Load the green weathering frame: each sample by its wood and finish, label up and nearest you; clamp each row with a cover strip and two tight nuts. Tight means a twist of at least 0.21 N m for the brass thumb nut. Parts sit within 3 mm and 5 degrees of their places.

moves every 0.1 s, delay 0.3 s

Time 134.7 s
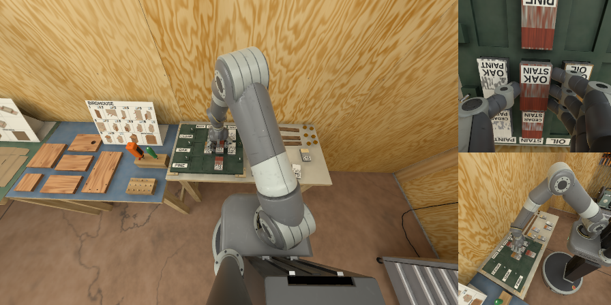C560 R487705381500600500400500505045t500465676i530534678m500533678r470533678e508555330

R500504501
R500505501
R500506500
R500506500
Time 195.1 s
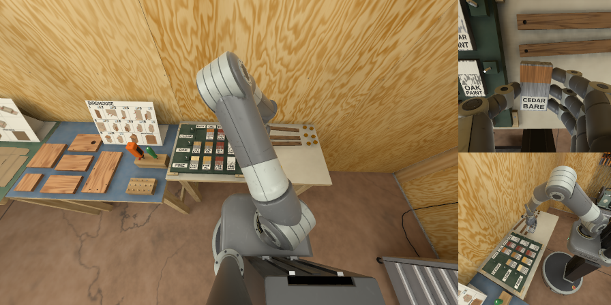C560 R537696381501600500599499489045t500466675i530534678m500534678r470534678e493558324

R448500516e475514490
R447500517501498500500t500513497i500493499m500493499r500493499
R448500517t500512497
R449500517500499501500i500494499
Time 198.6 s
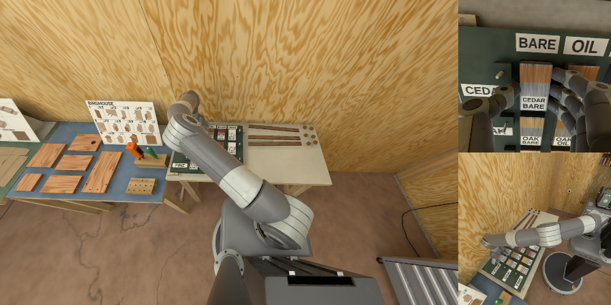C560 R451709410500600500600500496046t500465676i530534678m500534678r470534678e466596323

Rr500503500
Ri500501500m500501500
Rr500502500
hold
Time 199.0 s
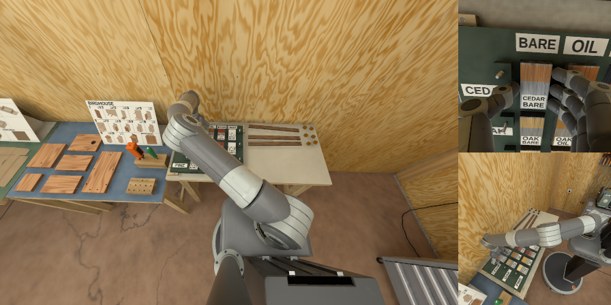C560 R451709410500600500600500496053t500462676i530538678m500538678r470537678e466596323

R500499500
R500497500
R500492500t500499500
R500485500r500499500
R500476500
R500474500
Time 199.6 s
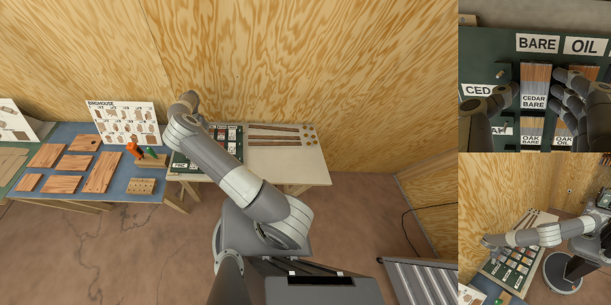C560 R451708410500600500600500496054t500461676i530538678m500538678r470538678e466595323

R501479499
R500487500
hold
R500499500
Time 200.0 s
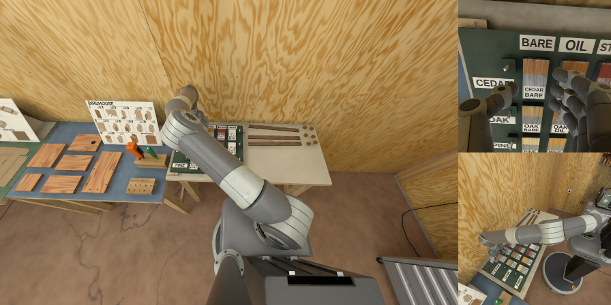C560 R451698410500600500600500496054t500460676i530538678m500538678r470538678e467589321

R501500500
hold
Rt500497501i500504501m500502501r500505501
Rt500485504i500520502m500515503r500520502
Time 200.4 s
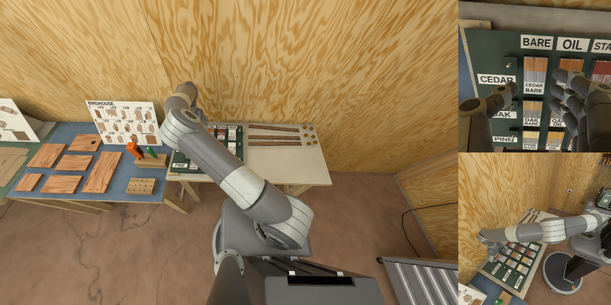C560 R451697410500600500600500496054t500460676i530538678m500538678r470538678e467588321

Rt500465505i500554498m500534504r500554498
Rt500453500i500572485m500540501r500571485
Rt500460496i500564477m500537496r500564477
Ri500529486m500523495
Ri500515489m500512497r500517488
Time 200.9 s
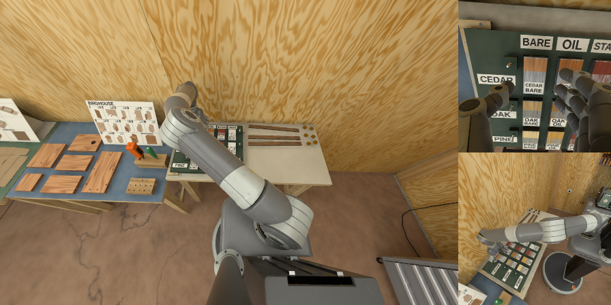C560 R451697410500600500600500496097t500440681i530572681m500560683r470572681e467588321

Rt500495498i500508494
hold
R503500500500498500500t500507499m500491500r500501499
R509500499500493500500t500511500m500488500r500501499
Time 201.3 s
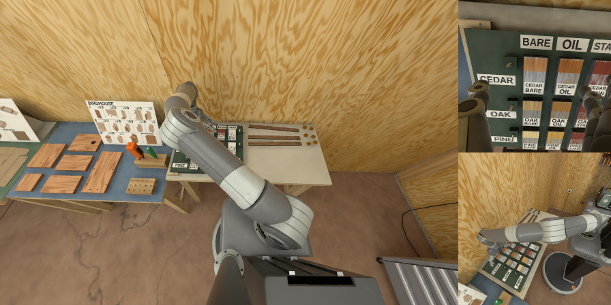C560 R451697410500600500600500496152t500409677i530619662m500590678r470623659e467588321

R516499498500488500500t500511500m500489500
R523499497500483500500t500509499m500490499
R529500496500478500500t500508499m500489499
R534500496500475500500t500507500m500489500e513482504
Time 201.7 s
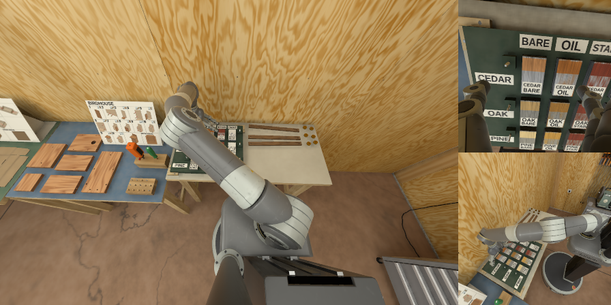C560 R455697410500600500600500506138t500418677i530625657m500579678r470624657e468586321

R536499496499470500500t500507500m500488500
R537499496499466500500t500507500m500487500
R537499496500463500500t500507500m500488500
R538500495500462500500t500508499m500488500
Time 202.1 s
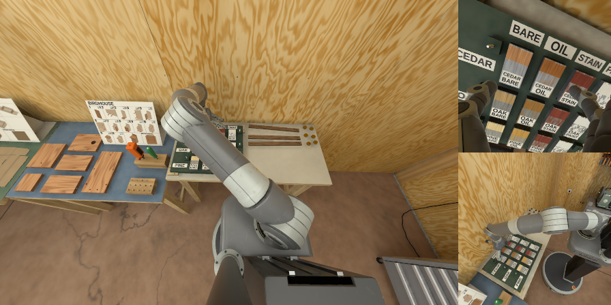C560 R467696408500600500592500538119t500425676i530625657m500568678r470625657e475577323

R537500495500462500500t500508499m500488498
R537500496500463499500t500509499m500488494
R537499496500463499500t500509500m500488489
R537499495499463500500t500510500m500487484
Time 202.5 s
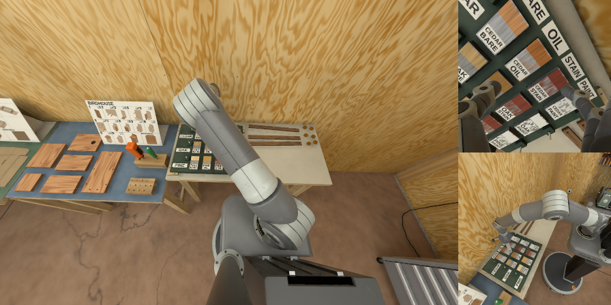C560 R485697406499600500550500586093t500435676i530625657m500551678r470625657e487567327

R537500496499463500500t500510500m500488488e529487509
R537500496500462500500t500510499m500489493
R536500496500462500500t500512492m500497498
R538500495500463499500t500512488m500496500
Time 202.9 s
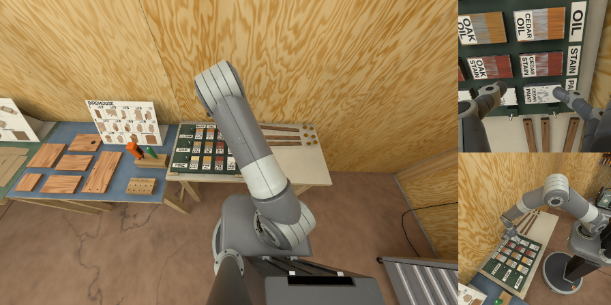C560 R499696404500600500502500600069t500443676i530625657m500535664r470625657e500560331

R538499496500463500500t500513484m500498500
R537499495499462500500t500512488
R537500496499462500500t500509493
R537501496500463500500t500506499
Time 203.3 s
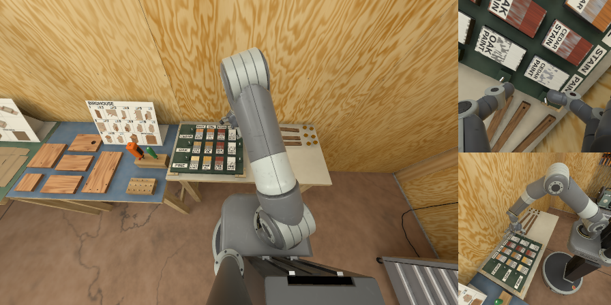C560 R516697402500600501446500584047t500458667i530625657m500529660r470625657e516555334

R537500496500463500500t500495505i500498501m500496498r500498501
R537499495500463500500t500494503i500500499m500499500r500501500e531496500
R537500496500463500500t500503499i500501499r500501500
R536500496500462500500m500502501
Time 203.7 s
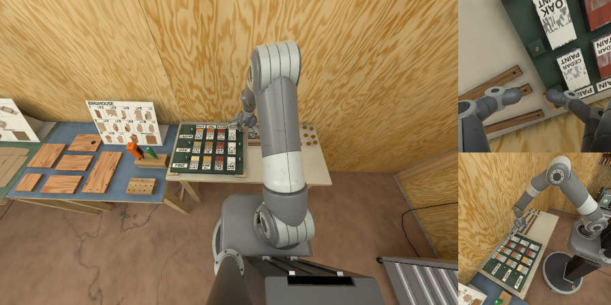C560 R532697400500600500408500540035t500469658i530625657m500527660r470625657e532553335

R537500496500462500500
R537499496500463500500t500503499m500501500
R537500495500463500500r500501499
R537500495500463500500
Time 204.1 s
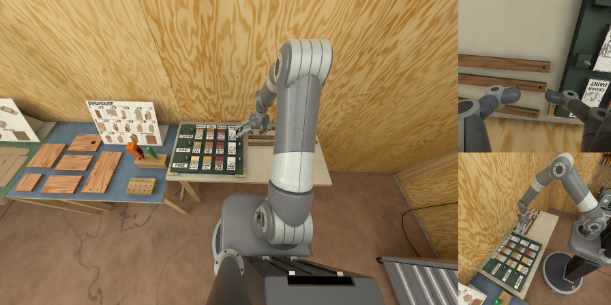C560 R548697398500600500402500483034t500469658i530625656m500527660r470625657e547552334

R537502496500462500500
R537504496500462500500
R533510496500465500500
R528516496500469500500e537515497
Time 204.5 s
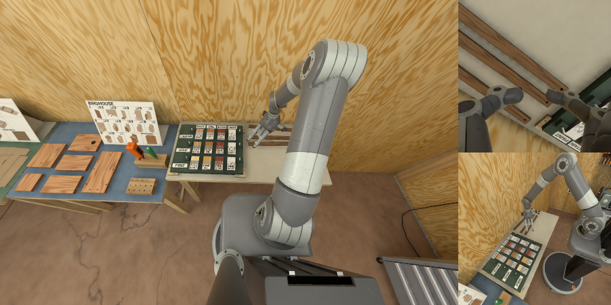C560 R565697395500600500427500431033t500471658i530625656m500527660r470623658e562553331

R521519498500474500500e545521495
R512521498500478500500e547525494
R504518499501481500500e542525493
R500512501501486500500e536523492
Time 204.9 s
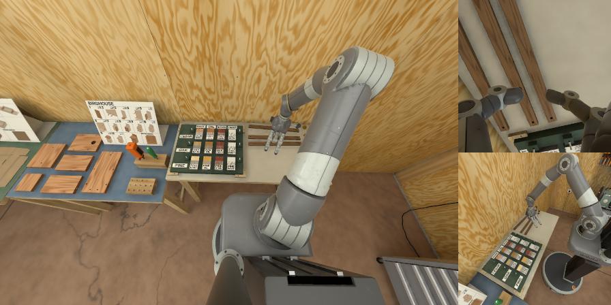C560 R578702393500600499471499404033t500471658i530625656m500527660r470623658e580559329

R499507501501491500500e526518493
Re513509496
hold
hold
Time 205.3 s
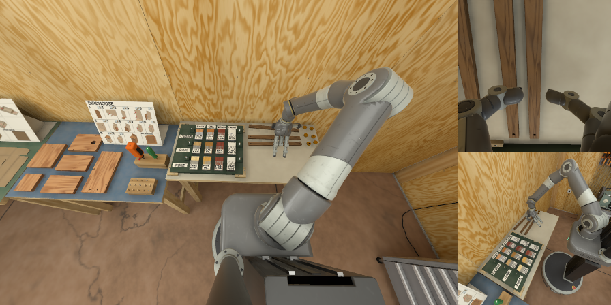C560 R580709393500600500497500400033t500471658i530625656m500527660r470623658e595569326

hold
R500505498
R500510496
R499513497
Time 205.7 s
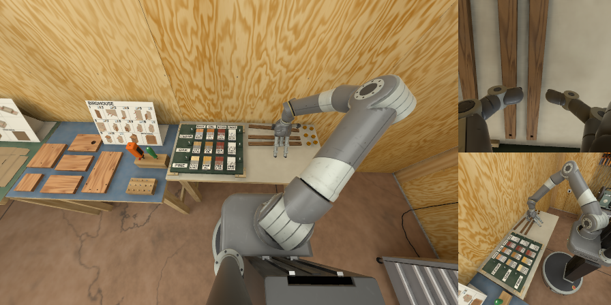C560 R580709393500600500499500400033t500471658i530625656m500527660r470623658e596570326

R499514499
R500515499
R500513499
R500509500
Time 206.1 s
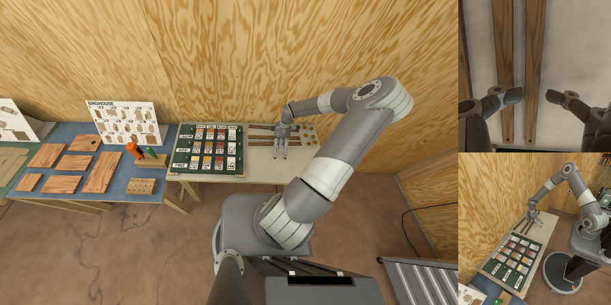C560 R580714392500600500499500400033t500471658i530625656m500527660r470623658e596572328

R500505500
R500503498
R500502496
hold
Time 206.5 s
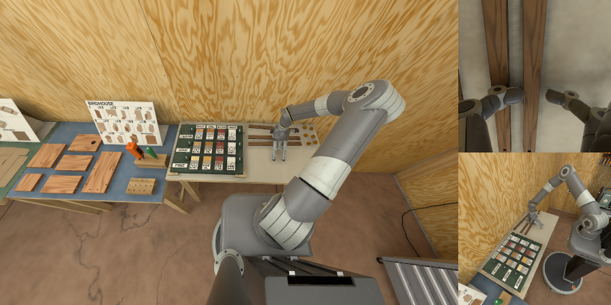C560 R580719392500600500499500400033t500471658i530625656m500527660r470623658e597575329

hold
hold
Rm500495500
hold
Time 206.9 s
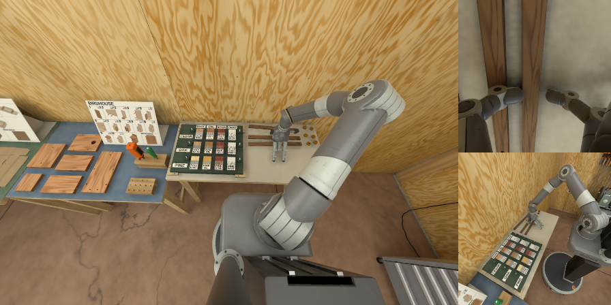C560 R580719391500600500499500400033t500471658i530625656m500527660r470623658e597575329

Rm500495500
Rm500495500
Rm500495500
Rm500495500
Rm500495500
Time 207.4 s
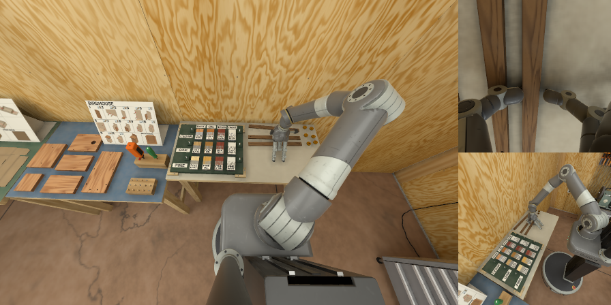C560 R580719391500600500499500400027t500471658i530625656m500522660r470623658e597575329

Rt500499500m500495500
Rm500495500
Rt500502500m500499500
Rt500505499i500497502m500496498r500500499
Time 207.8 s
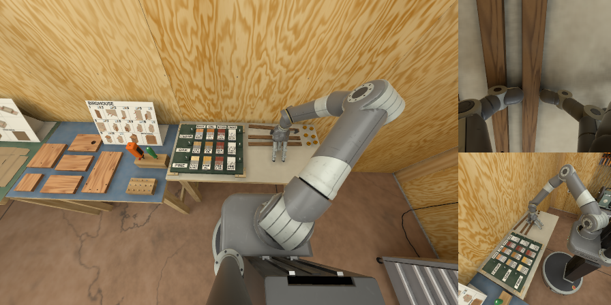C560 R580719391500600500499500400021t500471658i530625656m500515660r470623658e597575329

Ri500493506m500496497r500498502
Rt500506499i500493506m500494497r500497503
R500500500i500494505r500498502
Ri500493505
R500499499i500494504r500498502
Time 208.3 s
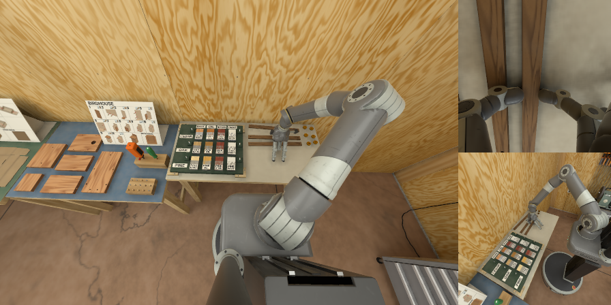C560 R580719391500600500499500400020t500472658i530620661m500515660r470620661e597575329

R500498499
R500497500t500505498i500497502m500493497r500499501
R500494501t500506497i500496503m500492496r500498501
R500491500i500495504r500497502
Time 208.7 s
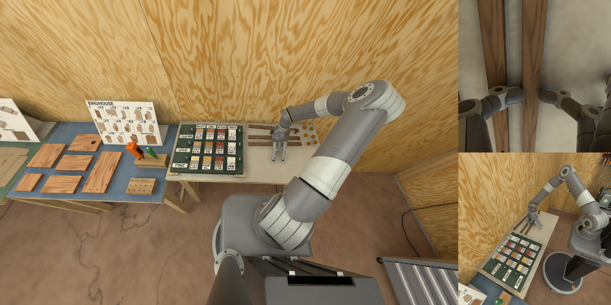C560 R580719391500600500499500400020t500472659i530613666m500516661r470618663e597574329

R500488500i500494504m500491495r500497503
R500485500t500507497i500493504m500490495r500499500
R500482500
R500479500t500508496i500494503m500488494r500496503
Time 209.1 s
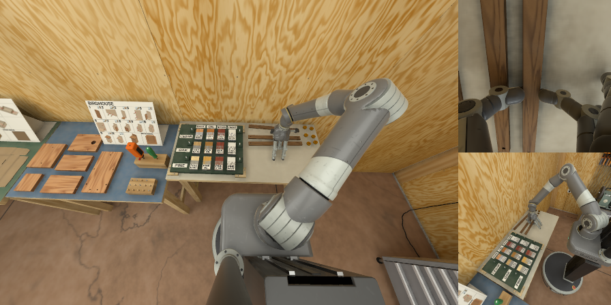C560 R580715391500600500499500400020t500473659i530608669m500516661r470611668e596572327

R500478500i500493503r500492505e501489490
R500479500e505493489
R500481500i500495503r500496502e508496489
R500485500i500497502r500496502e508498491
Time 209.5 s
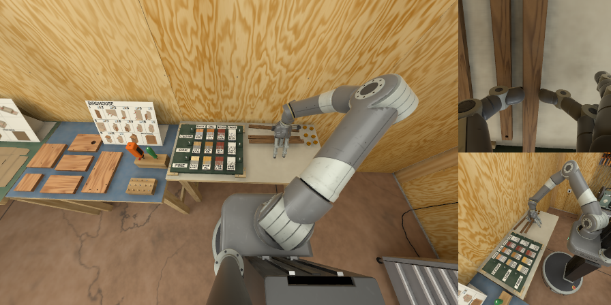C560 R580706391500600500499500400020t500473659i530601673m500516661r470609669e596567324

R501490500r500495502e506500494
R500496500e503501497
Ri500499500r500495502
Rr500495502
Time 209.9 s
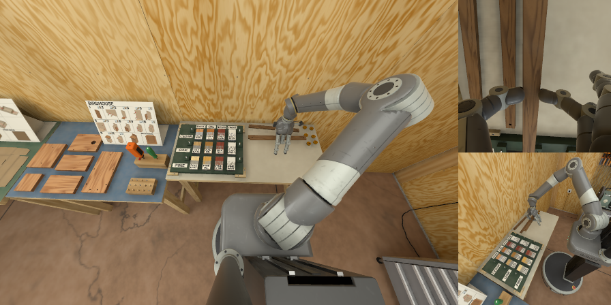C560 R580700391500600500499500400020t500473659i530596676m500516661r470603673e599565319

hold
Ri500507496r500507496
Rr500507496
Ri500507496r500507496
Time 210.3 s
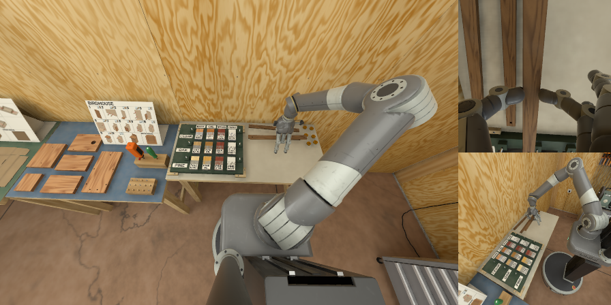C560 R580699391500600500499500400020t500473659i530595676m500516661r470596675e599565319

Ri500507496r500507496
Ri500507496r500507496
Ri500507496r500507496
Ri500507496r500507496
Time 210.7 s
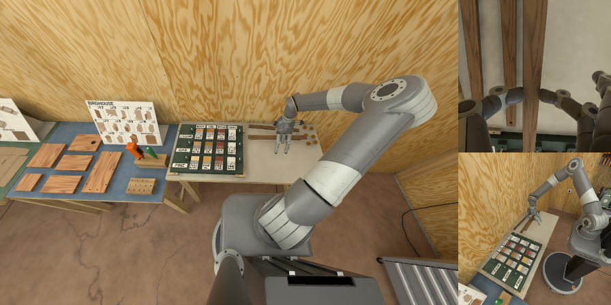C560 R580699391500600500499500400020t500473659i530602672m500516661r470603672e599565319

Ri500507496r500507496
hold
hold
R494499501
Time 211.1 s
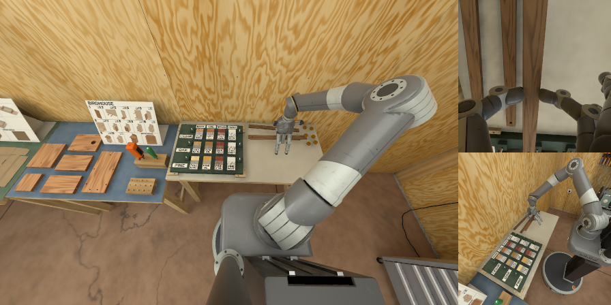C560 R580699391500600500499500400020t500473659i530611667m500516661r470613666e599565319

R486498503
R477499505
R469499506
R460499509
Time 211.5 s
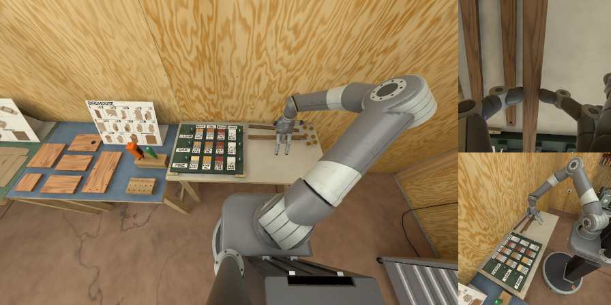C560 R577699392500600500499500400020t500473659i530614665m500516661r470615665e598565320

R454499511
R452500511500501500500
R451500510e478505520
R452500510e478506519
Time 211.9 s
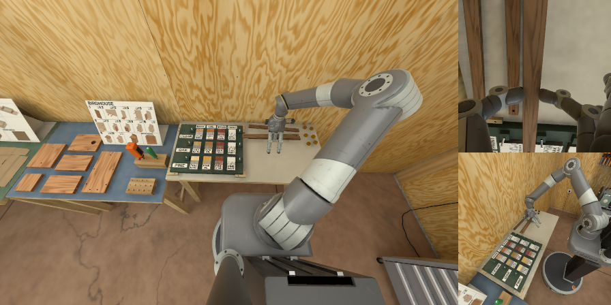C560 R560699396500600500499500400020t500473659i530614665m500516661r470615665e590565327

R452500510e475506519
R451499511e474507518
R451499511e473508518
R451500510500501500500e472508517
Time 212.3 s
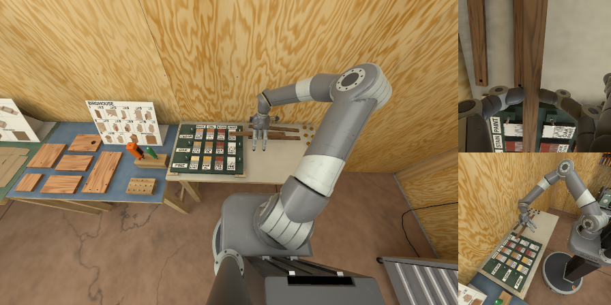C560 R542699400500600500498500400020t500473659i530614665m500516661r470615665e580568336

R452500510e471509516
R452499510e471510515
R452499511
R452499511
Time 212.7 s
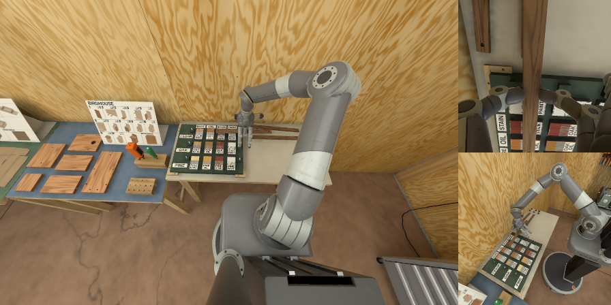C560 R518699406500600499497500400020t500473659i530614665m500516661r470615665e567571344

R452500510
R454500510501501500500
R458501509
R465502508
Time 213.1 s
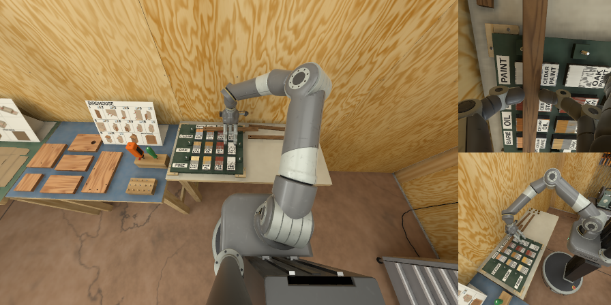C560 R499699410500600499497499400020t500473659i530614665m500516661r470615665e553577350

R474504506
R486505503
R495505501
hold
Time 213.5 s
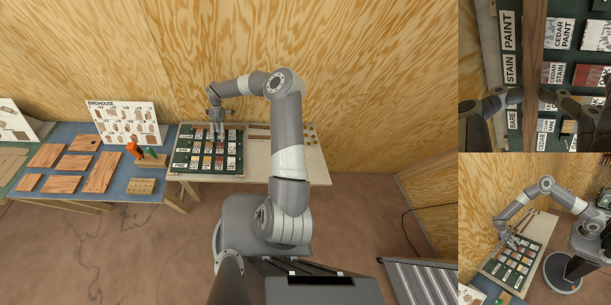C560 R481700414501600500496500400020t500473659i530614665m500516661r470615665e541582354

R500500500
hold
hold
R501500500
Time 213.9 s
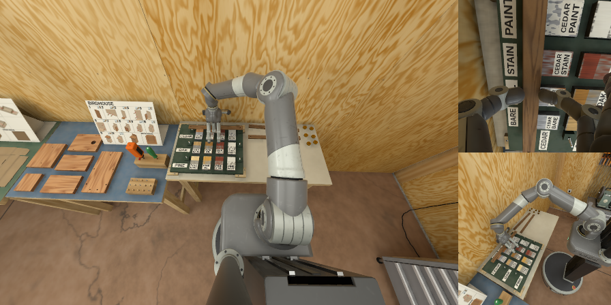C560 R479702415500600500496500400020t500473659i530614665m500516661r470615665e540583354

R500501500
R500503500
R500504500500501500500
R500504500
R500504500
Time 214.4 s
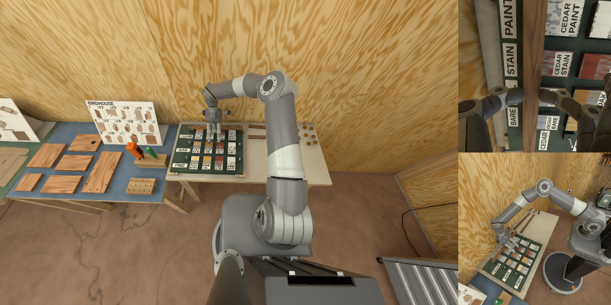C560 R479702415500600500496500400020t500473659i530614665m500516661r470615665e540584354

R500505500
R500505500
R500505500
R501505500
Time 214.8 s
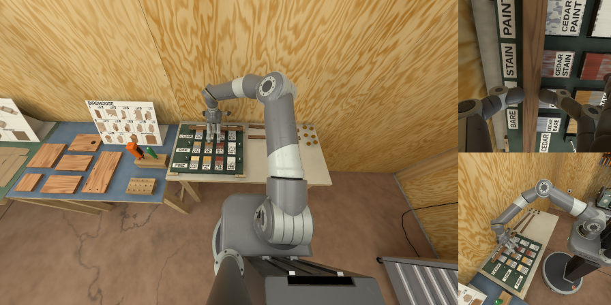C560 R479704415500600500495500400020t500473659i530614665m500516661r470615665e539585355

R501505500
R500504500
R500504500
R500504500
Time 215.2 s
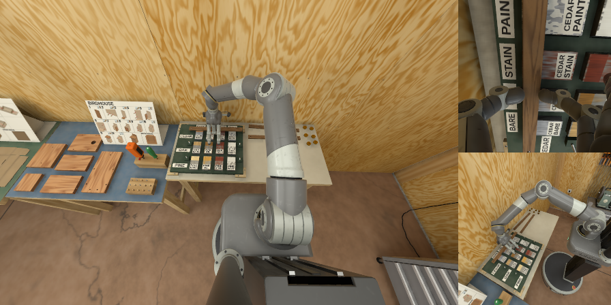C560 R479707415500600500495500400020t500473659i530614665m500516661r470615665e539586355

R500504499e503505502
R500504499e503505502
R501503500
hold
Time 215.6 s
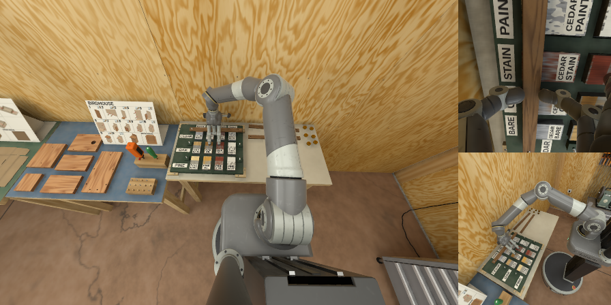C560 R479709415500600500495500400020t500473659i530614665m500516661r470615665e539588356

hold
R499501500
R499499500
R501499499
